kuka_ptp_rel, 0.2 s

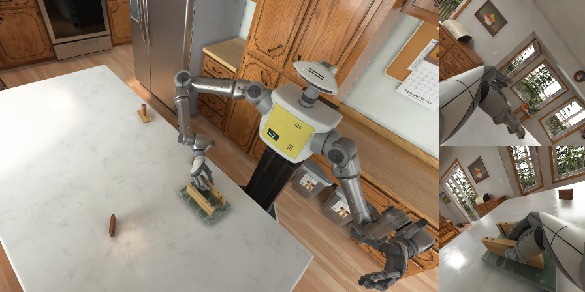R joints 42 72 -67 120 -136 7 -91, 475 -103 996, -10 82 -56, 98 16 6, 19, tips 16 36 135, 27 72 136, 7 70 135, -11 67 132. L joints 4 47 46 135 77 -63 87, 501 456 1361, 56 -83 -4, -83 -55 -6, 104, tips 9 10 133, 25 -112 135, 7 -113 135, -11 -113 131. Torso joints 809. Base. Camera 1009 246 1959, -57 -38 -73, -69 70 18

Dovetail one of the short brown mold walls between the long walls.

R: PTP_REL {A1 1.71, A2 1.36, A3 0.26, A4 1.67, A5 1.55, A6 1.06, A7 0.51}
R: GRIP(35.3)
R: SET_thumb({thumb_x -0.3, thumb_y -6.7, thumb_z -1.0})
R: SET_index({index_x -1.0, index_y 3.5, index_z -1.0})
R: SET_middle({middle_x 0.0, middle_y 4.9, middle_z 0.0})
R: SET_ring({ring_x 0.0, ring_y 6.2, ring_z 0.0})
